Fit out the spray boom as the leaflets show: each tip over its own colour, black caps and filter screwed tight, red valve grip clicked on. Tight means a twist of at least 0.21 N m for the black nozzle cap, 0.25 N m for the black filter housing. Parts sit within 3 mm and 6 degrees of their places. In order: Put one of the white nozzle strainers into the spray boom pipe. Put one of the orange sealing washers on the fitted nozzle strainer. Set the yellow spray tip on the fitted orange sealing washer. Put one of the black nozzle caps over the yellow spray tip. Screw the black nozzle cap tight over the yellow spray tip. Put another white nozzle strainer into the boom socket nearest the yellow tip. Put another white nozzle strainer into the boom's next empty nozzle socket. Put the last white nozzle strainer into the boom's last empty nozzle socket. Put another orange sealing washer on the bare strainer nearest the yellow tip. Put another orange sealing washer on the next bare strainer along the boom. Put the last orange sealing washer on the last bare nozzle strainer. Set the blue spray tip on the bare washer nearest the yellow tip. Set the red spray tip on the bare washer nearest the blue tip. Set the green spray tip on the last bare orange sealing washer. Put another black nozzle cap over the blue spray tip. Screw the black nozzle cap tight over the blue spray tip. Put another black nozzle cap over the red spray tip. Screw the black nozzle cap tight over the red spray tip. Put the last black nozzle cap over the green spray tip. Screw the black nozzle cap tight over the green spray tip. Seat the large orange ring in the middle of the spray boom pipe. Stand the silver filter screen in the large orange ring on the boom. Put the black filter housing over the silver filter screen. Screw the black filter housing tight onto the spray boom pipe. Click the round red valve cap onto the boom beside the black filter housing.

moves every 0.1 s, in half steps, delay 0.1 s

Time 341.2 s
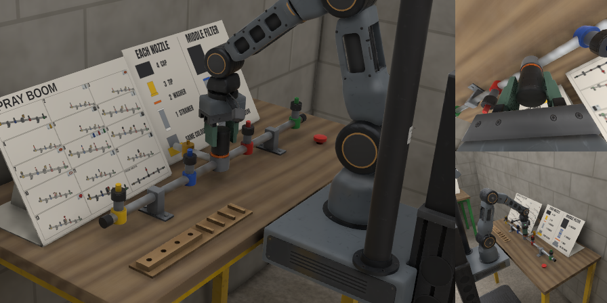C524 R511679659500600500409500458043e570580625

R500500500502620499500
R500500500502618499500
R500500500502618499500
R500500500502618499500
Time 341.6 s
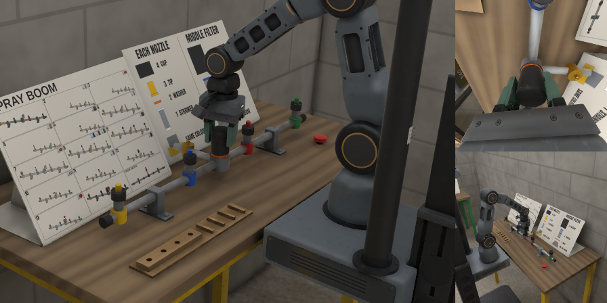C524 R511679659499600499410500544043e570580625

R500500500503620497500
R500500500502620496500
R501500502502620496500
R501498502500618497500
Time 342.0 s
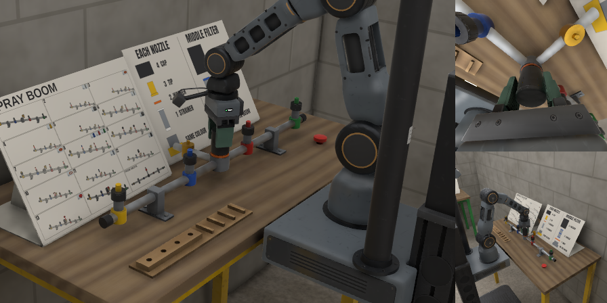C524 R510679660499600500478500598043e570580625

R502498499500618497500
R502498499500620497500
R502498499500618497500
R502498499500618497500
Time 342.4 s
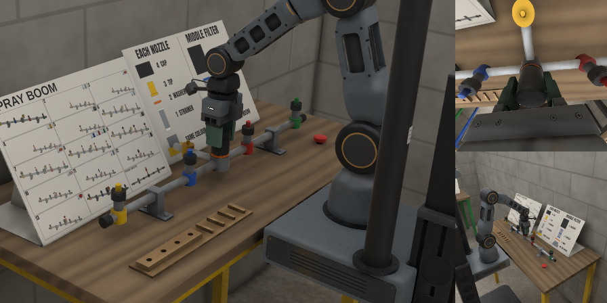C524 R510679660499600500562501579043e570580625

R502498499500618497500
R502498499500618497500
R502498499500618497500
R502498499500620497500
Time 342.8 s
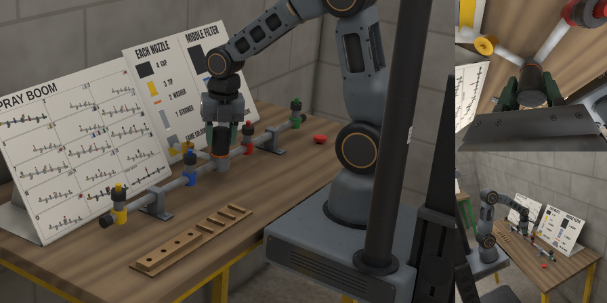C524 R511679660499600500600501502043e570580625

R500498497500620497500
R500498497499618498500
R500498497499618498500
R500498497499620498500
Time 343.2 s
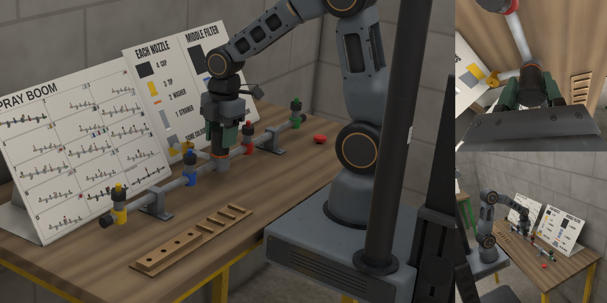C524 R511679660499600501565501424043e570580625

R500498497499618498500
R499498498499610498500
R499498498499570498500
R499498498499526498500
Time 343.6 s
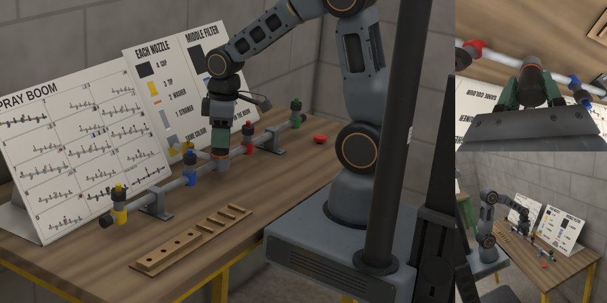C524 R511679660500600501484501401043e570580625

hold
hold
R499498498499498498510
R499498498499498498508
hold
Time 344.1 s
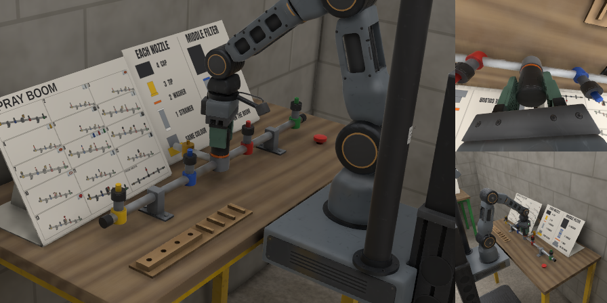C524 R511679660500600501473500404043e570580625

hold
hold
hold
R501500502500492500500
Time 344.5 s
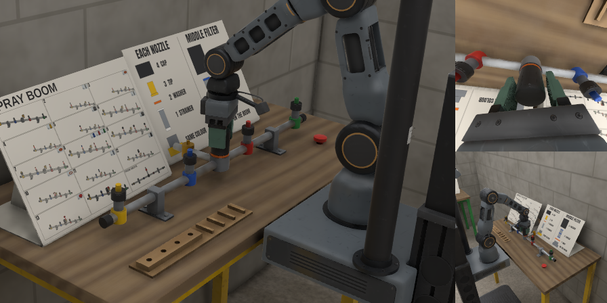C524 R511679659500600500473500404051e570580625

R500500500500452500500
R500500500498406501500
R500500500497384500500
R501500502499382498500
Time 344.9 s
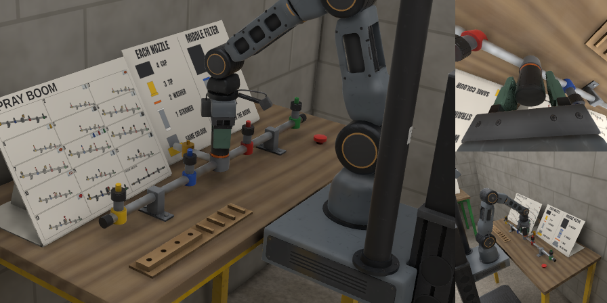C524 R511679660500600500519500402051e570580625

R498500501500380500500
R498500501498382501500
R500500500498382501500
R500500500498382501500
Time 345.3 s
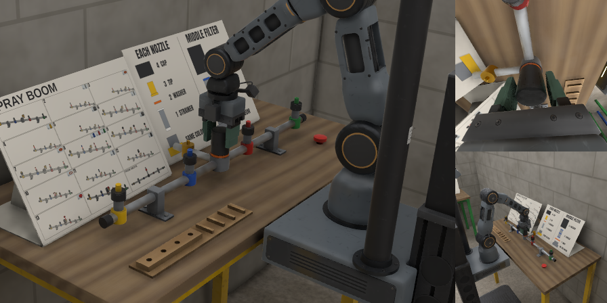C524 R511679660500600500588500453051e570580625

R500500500499382498500
R498500501499382498500
R498500501498384501500
R500498500498382501500
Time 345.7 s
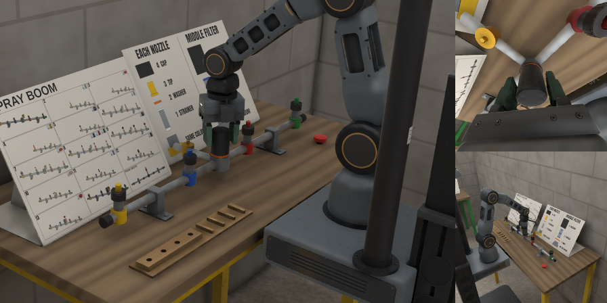C524 R511679660500600500592500539051e570580625

R502498499500382500500
R499500498500380500500
R499500498500382500500
R500500500499382498500
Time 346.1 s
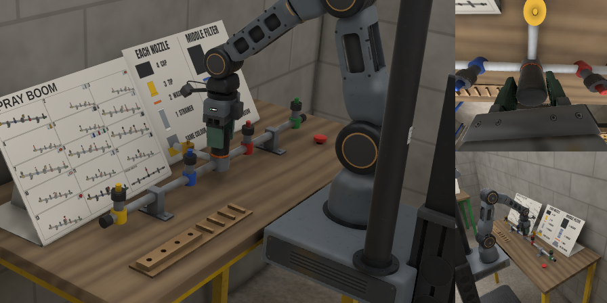C524 R511679660500600500529500596051e570580625

R502500499497382500500
R500500500498382501500
R500500500498380501500
R500500500500384500500
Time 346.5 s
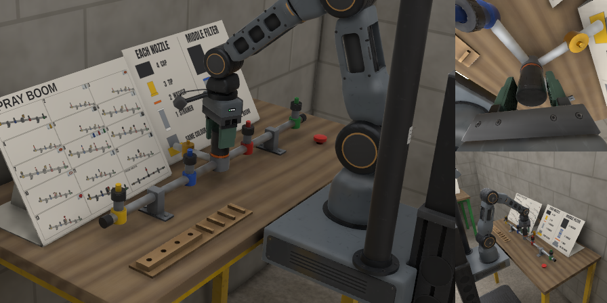C524 R511679660500600500443500582051e570580625

R500500500500382500500
R502500499500382500500
R502500499498380501500
R501500502498382501500
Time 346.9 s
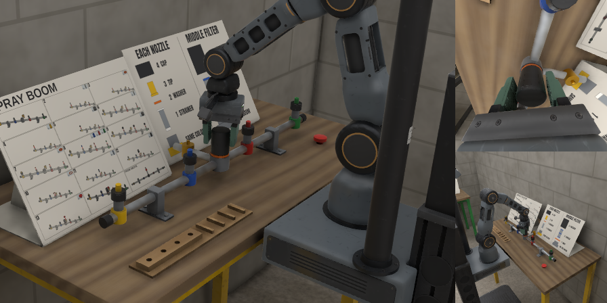C524 R511679659500600500400500508051e570580625

R501500502500384500500
R500500500500390500500
R500500500499430498500
hold
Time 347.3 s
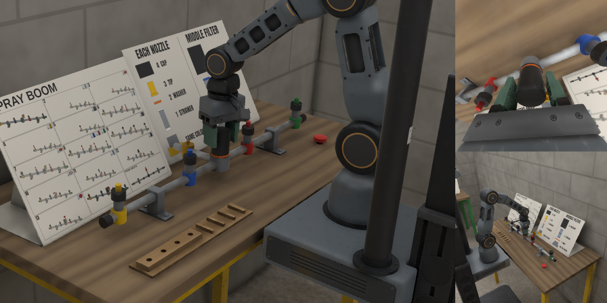C524 R511679659500600500426500433051e570580625

R500500500500496500500
hold
hold
R500500500500502500460
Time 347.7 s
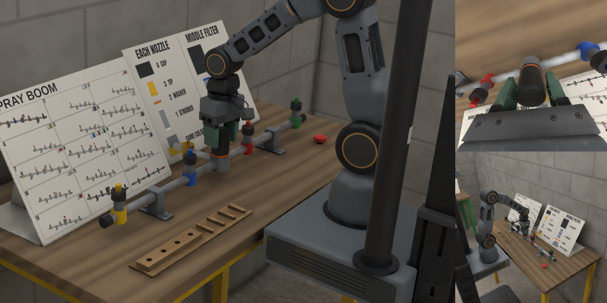C524 R511679659500600500429500430051e570580625

R500500500500502500460
R500500500500500500460
hold
hold
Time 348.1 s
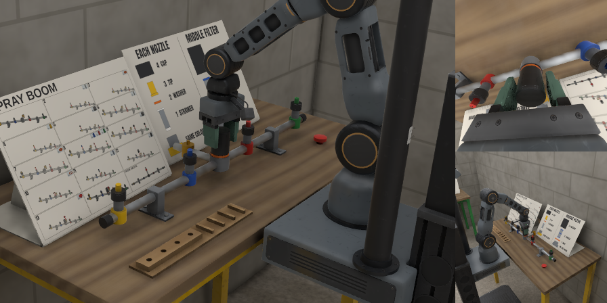C524 R511679659500600500429500430047e570580625

R500500500500500500460
R500500500500500500490
R500500500500500500490
R500500500500500500490
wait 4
R499500498500546500500
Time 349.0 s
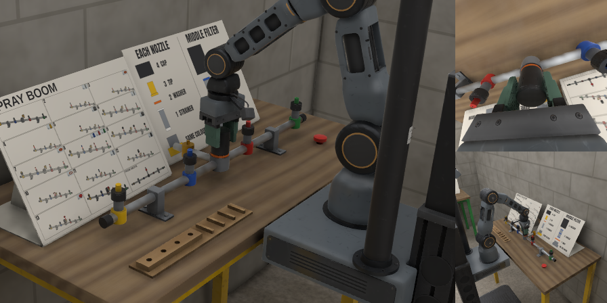C524 R511679660500600500429500430043e570580625

R499500498500592500500
R499500498502610499500
R498500501502610499500
R498500501502610499500
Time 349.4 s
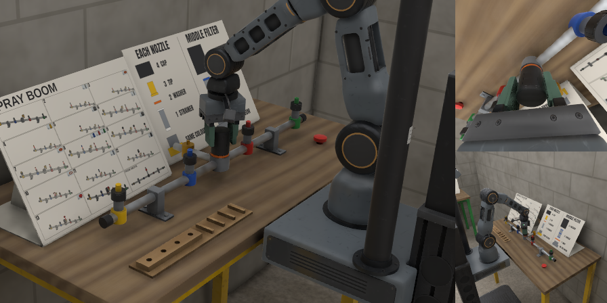C524 R511679659500600499403500477043e570580625

R498500501502612499500
R500500500503612497500
R500500500503612497500
R500500500502610499500
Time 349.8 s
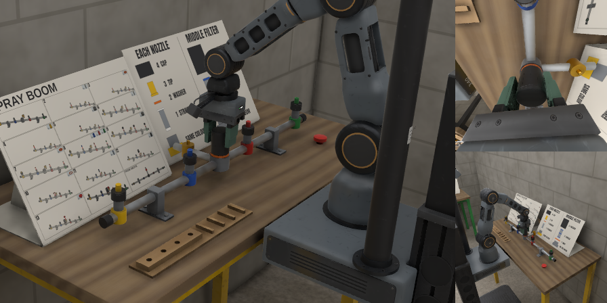C524 R511679659499600499417500556043e570580625

R500500500502610499500
R501500502502610499500
R501500502500612497500
R503500500500610497500
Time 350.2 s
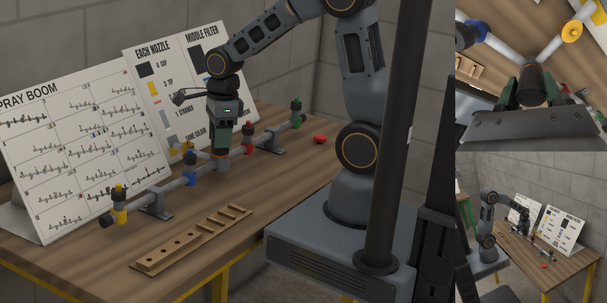C524 R510679660499600500486500599043e570580625

R502498499500610497500
R502498499500612497500
R502498499500612497500
R502498499500610497500
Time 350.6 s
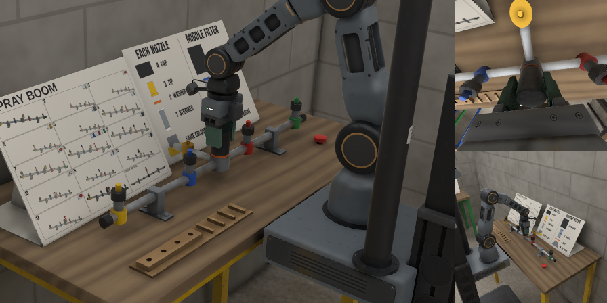C524 R510679660499600500564501577043e570580625

R502498499500612497500
R502498499500610497500
R502498499500610497500
R502498499500612497500
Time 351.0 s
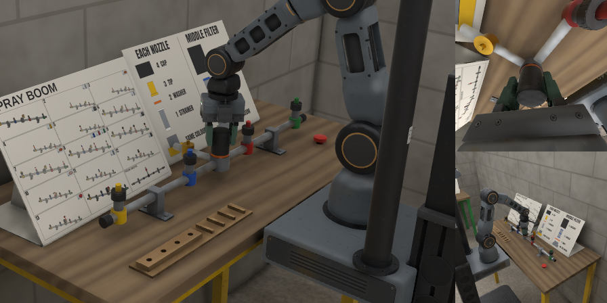C524 R511679660499600500600501505043e570580625

R500498497500610497500
R500498497500612497500
R500498497500604497500
R500498497499566498500
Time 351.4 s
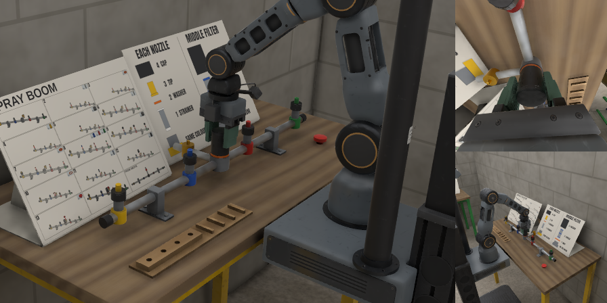C524 R511679660499600501571501430043e570580625

R502498499499526498500
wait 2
R503498500499506498510
R503498500499506498508
hold
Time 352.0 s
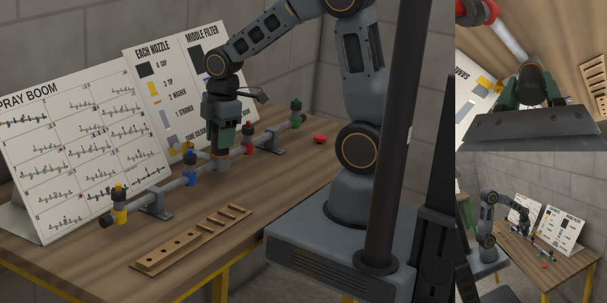C524 R510679660500600500550500414043e570580625

hold
hold
hold
R500502500500502500500
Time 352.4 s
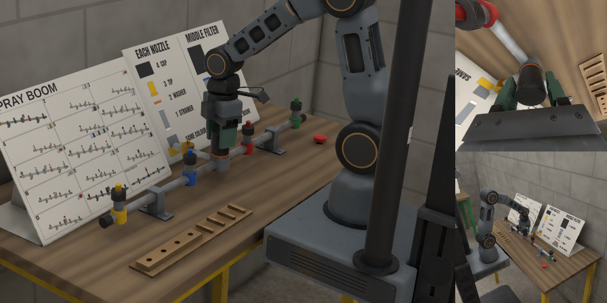C524 R511679660500600500549500413051e570580625

hold
hold
hold
R500472500500500500503
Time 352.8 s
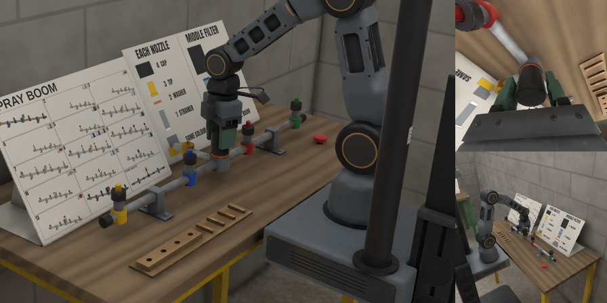C524 R511679660500600500548500412051e570580625

R503446503
R512434511500494500500
R524442522500486500500
R541462539500464500500
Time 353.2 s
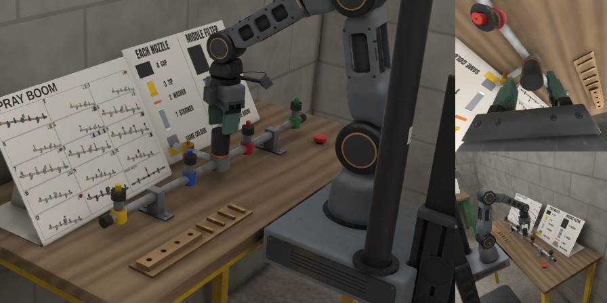C524 R513668661500600500551500414054e575579623

R558490553499444498500
R572504565499434498500
R577506568500434500500
R580510571500434500500
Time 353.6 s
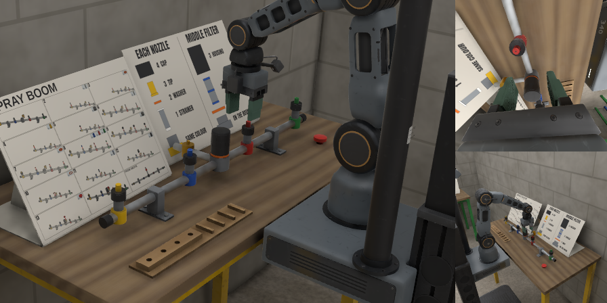C524 R526666673500600500581500441054e580578622

R580514571500432500500
R578520573500432500500
R580524571500434500500
R578530570500434500500
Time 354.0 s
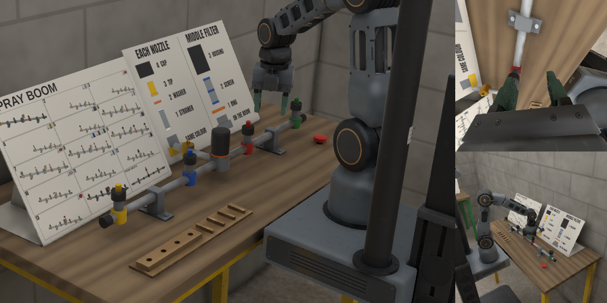C524 R543669689499600500599501488054e581578625

R574536568502434499500
R574542568502434499500
R574546568502434499500
R574548568500434500500
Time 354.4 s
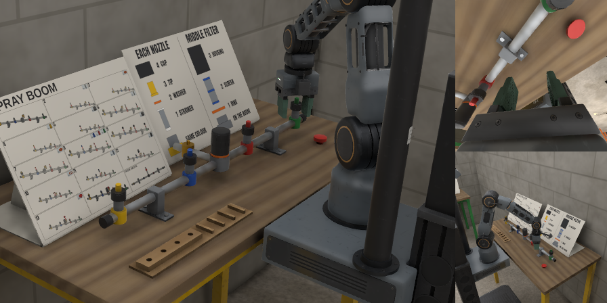C524 R559677703500600499593501536054e581580635

R570548563500438500500
R565546557502438499500
R554542548502444499500
R538546536502464499500
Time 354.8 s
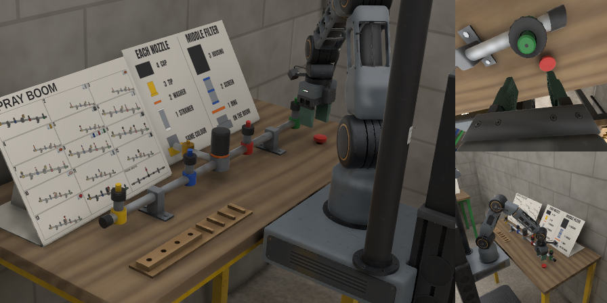C524 R574686716500600499567500574054e583585648

R521550521
R508534509
hold
hold
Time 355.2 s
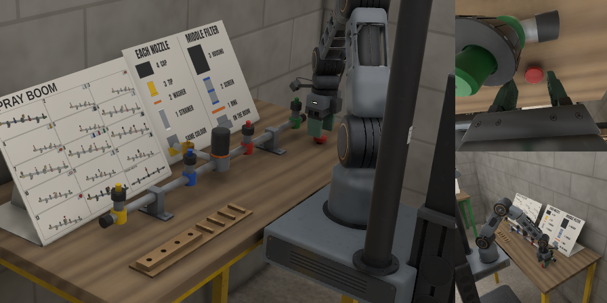C524 R578694720500600500559500581054e584589657

R500500500
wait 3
R504510505
R507520508
R505526506
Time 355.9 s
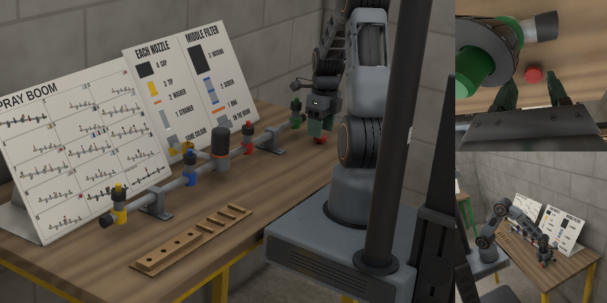C524 R578695721501600500559500581054e584590657

R501524502
R500516500
hold
hold
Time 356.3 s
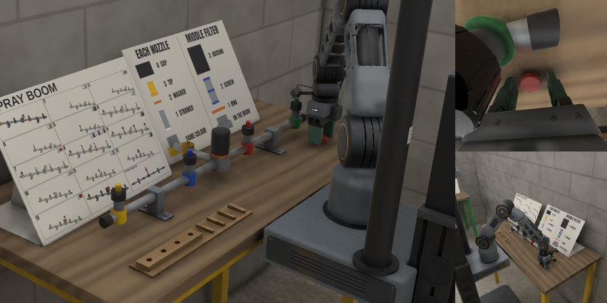C524 R579700721501600500559500581054e584592660

hold
R500500500500500500460
R500500500498500501460
R500500500498500501460
R500500500500500500460
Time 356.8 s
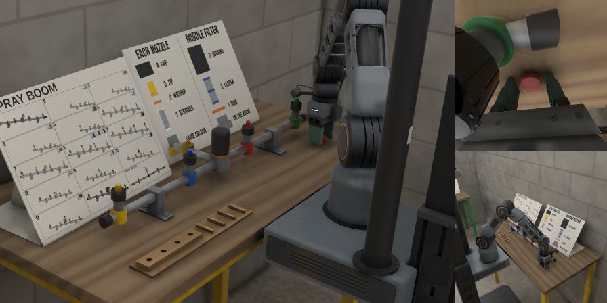C524 R579700722500600500559500581045e584592661

R499500498500500500460
hold
hold
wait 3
R497474497
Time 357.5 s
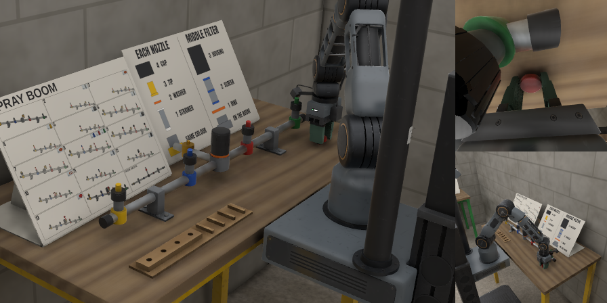C524 R579700721500600499559500581034e584592661

R489448494
R463436482
R440438470
R426440460500500500500
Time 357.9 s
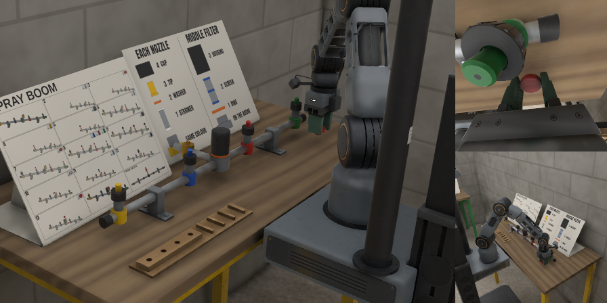C524 R575691719500600500559500581034e583588654

R421442457500500500500
R419444458
R422446459
R421450457
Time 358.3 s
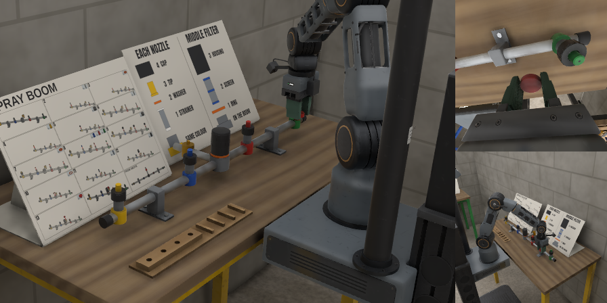C524 R559678711500600500559500581034e579583643

R415454457
R411464455
R410472453
R409482452
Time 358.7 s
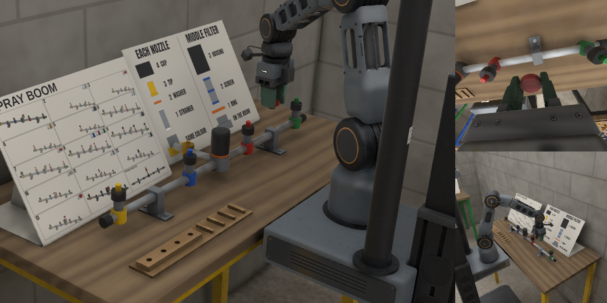C524 R541668701500600500559500581034e577580635

R404494450
R407508450500500500500
R407516450
R409524452
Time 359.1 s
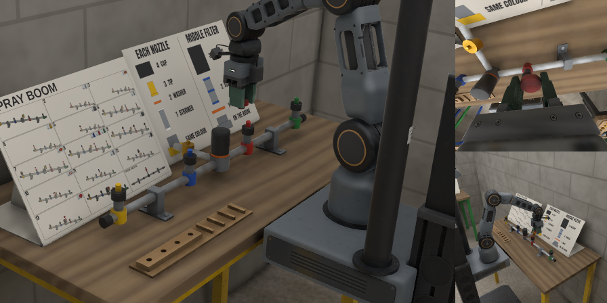C524 R521666690501600500559500581034e571581633

R407526453
R409530452
R413530454
R434536467
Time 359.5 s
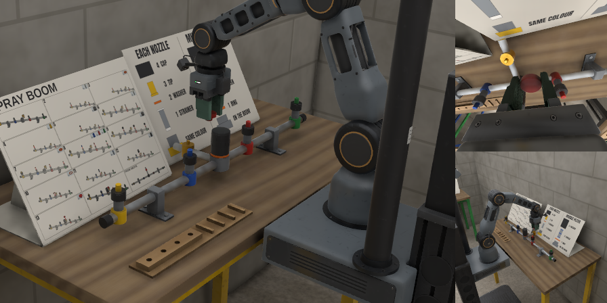C524 R501672679501600500559500581034e561584634

R462538480
R482526492
hold
hold
